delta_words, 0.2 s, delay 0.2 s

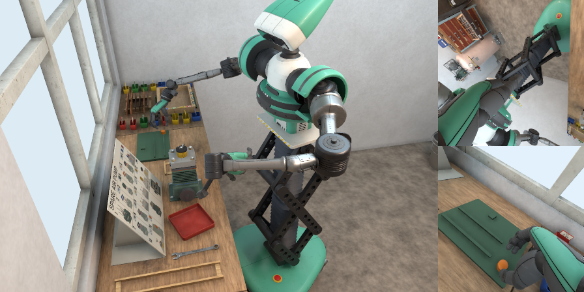R -347 994 1686, 12 96 -24, -92 1 -40, 38, tips 15 20 125, 23 73 125, 6 73 126, -10 41 66, -21 39 60. L 3 721 997, -21 22 95, -86 -51 -7, 10, tips 69 -88 87, 29 -109 120, 5 -116 127, -18 -110 121, -41 -93 104. Base. Camera 1057, -2 56 83, 100 4 0

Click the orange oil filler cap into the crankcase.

R right 4 down 14 near 2 tipaway 0t500500500i500500500r500500500l500500500 L right 0 close 1t499501500i500500500m500500500r500500500l500500500 B500500500
